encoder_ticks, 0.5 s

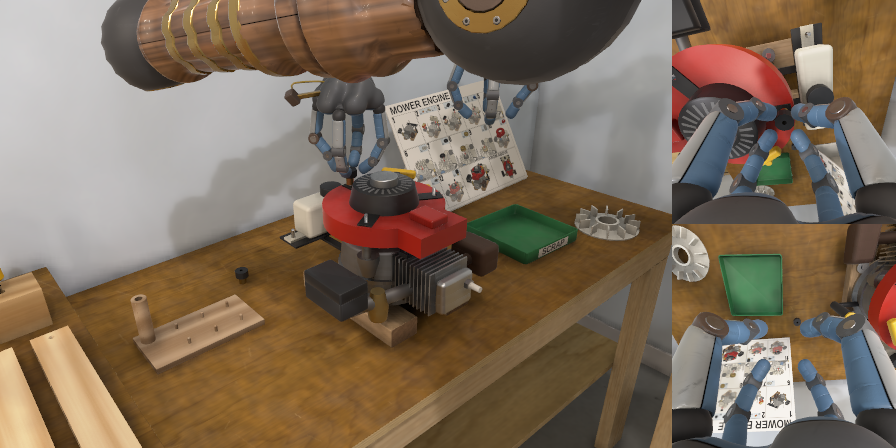R joints 53 104 -104 105 100 -73 -2, 675 -300 1052, 0 0 -100, 64 76 0, 65, tips 0 -42 178, 42 0 179, 0 42 179, -42 0 179. L joints 23 81 -90 90 80 -90 -69, 709 10 992, 0 0 -100, 72 69 0, 34, tips 0 27 179, 27 0 178, 0 -27 178, -27 0 178. Torso joints 376. Base. Camera -173 508 1373, 79 -41 -45, -48 -88 -4
2655,3227,866,3240,3184,1212,2030,65,0,-42,178,42,0,179,0,42,179,-42,0,179,2309,2967,1029,3071,2963,1020,1261,34,0,27,179,27,0,178,0,-27,178,-27,0,178,376,0,0,2048

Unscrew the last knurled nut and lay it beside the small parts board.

2655,3227,866,3240,3184,1212,2030,64,0,-42,178,42,0,179,0,42,179,-42,0,179,2311,2988,1007,3073,2986,1045,653,34,0,27,179,26,0,178,0,-26,178,-26,0,178,376,0,0,2048
